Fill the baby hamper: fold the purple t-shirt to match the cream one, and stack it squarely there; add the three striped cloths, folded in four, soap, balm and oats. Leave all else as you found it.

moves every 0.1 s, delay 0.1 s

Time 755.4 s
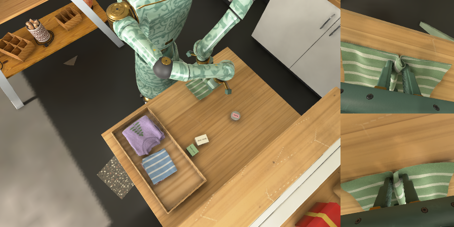C571 R554758377490599512424500435014e490685362 L541757393511598487576500565015e578655435

hold
hold
hold
R499503500500500500493 L500503501501500500493
R499503500500500500493 L500502501501500500493
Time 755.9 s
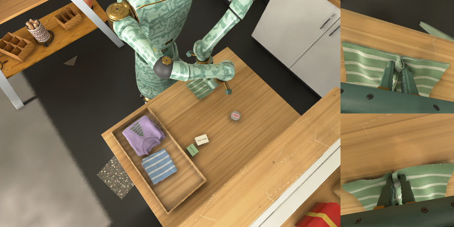C571 R554758377489599513424500435006e491685362 L541757393512598487576500565008e577655435

L500502501500500500500
hold
hold
hold
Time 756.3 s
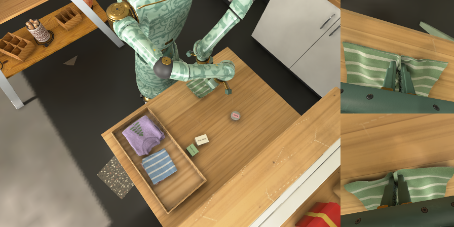C571 R554758377489599513424500435006e491685362 L541757393511598487576500565008e577655435

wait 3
R500500500500500500500 L500500500
hold
R500500500500500500495
hold
R500500500500500500509 L500500501500500500505
